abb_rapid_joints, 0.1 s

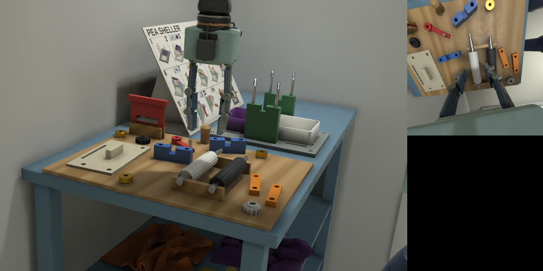R joints -15 24 0 108 0 47 98, 475 115 986, 0 0 -100, -99 -11 0, 48. Torso joints 390. Base. Camera 116 995 1262, 36 -88 -31, -91 -40 6
MoveAbsJ [-14.7,24.4,-0.4,108.3,0.4,47.4,97.9], vmax, fine, tool0;
g_MoveTo 48.4;
Set_torso [389.7];
Set_base [0.0,0.0,0.0];

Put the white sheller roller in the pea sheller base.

MoveAbsJ [-16.8,27.1,-1.1,108.2,1.5,44.4,103.6], vmax, fine, tool0;
Set_base [-0.1,-0.1,0.0];
